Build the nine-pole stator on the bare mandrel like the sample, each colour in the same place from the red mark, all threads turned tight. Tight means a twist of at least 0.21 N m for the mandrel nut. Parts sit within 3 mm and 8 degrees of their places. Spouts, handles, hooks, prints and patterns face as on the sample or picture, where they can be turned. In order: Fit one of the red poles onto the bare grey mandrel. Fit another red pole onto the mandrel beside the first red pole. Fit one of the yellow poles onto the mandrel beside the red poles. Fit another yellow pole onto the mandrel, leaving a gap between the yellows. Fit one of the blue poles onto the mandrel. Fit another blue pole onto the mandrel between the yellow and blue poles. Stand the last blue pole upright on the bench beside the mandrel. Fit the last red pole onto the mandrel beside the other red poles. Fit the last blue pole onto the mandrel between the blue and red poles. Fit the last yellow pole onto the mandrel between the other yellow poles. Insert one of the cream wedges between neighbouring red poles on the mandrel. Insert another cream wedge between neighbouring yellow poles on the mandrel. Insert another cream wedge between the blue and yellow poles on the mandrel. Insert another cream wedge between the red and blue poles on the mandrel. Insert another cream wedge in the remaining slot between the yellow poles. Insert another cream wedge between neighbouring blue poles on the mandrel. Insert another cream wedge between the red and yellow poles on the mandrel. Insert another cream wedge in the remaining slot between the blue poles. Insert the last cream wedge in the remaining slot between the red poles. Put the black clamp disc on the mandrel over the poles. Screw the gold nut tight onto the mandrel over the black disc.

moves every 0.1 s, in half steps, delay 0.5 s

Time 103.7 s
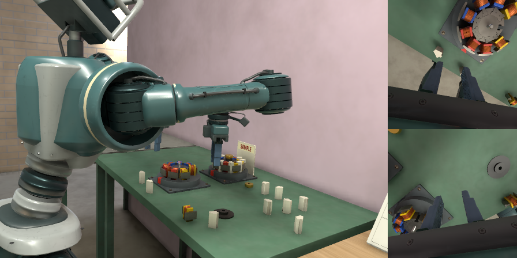C509 R520568495499600500511500401035e543508427 L466566518500600500580501440035e405494564

R582512414499534498500 L555516396499520498500e586508423
R583514416500534500500 L553520397500520500500e581518417
R583522416500534500500 L555528396500520500500e575526411
R578528419499534498500 L554534402499520498500
R567536432499530498500 L543546419499518498500
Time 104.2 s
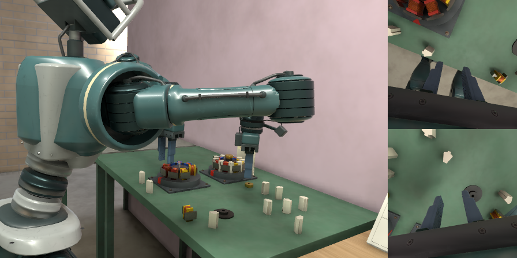C509 R543570472499600500477500403035e545509399 L481568488499600501567501426035e436493550

R554540445499526498500 L533552438499516498500
R532540466499518498500 L520548466499512498500
R513534486500510500500 L510538486
R503520498500504500500 L502522499500502500500
hold
